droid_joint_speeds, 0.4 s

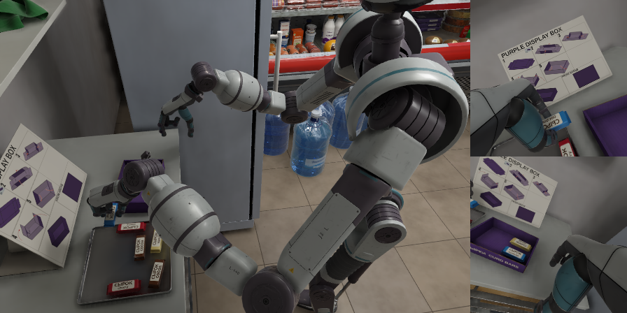R joints 34 27 -20 113 27 -88 27, 671 -175 140, -2 10 -99, 100 8 -1, 56, tips 22 6 153, 21 110 155, 9 54 93. L joints 43 35 -34 100 19 -73 55, 774 224 108, 16 -13 -98, -95 -29 -12, 13, tips 22 -35 153, 23 -82 154, 9 -54 84. Torso joints 557. Base. Camera 276 881 948, 12 -75 -65, -99 -15 -1

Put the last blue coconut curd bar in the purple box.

[0.01, 0.00, 0.00, 0.00, 0.00, 0.00, 0.00, 0.53, 0.000, 0.000, 0.000, 0.000, 0.000, 0.000, 0.000, 0.000, 0.000, 0.07, -0.30, -0.22, -0.02, -0.32, 0.02, 0.07, 1.00, 0.000, 0.000, 0.000, 0.000, 0.000, 0.000, 0.000, 0.000, 0.000, -0.001, 0.000, 0.000, 0.000]
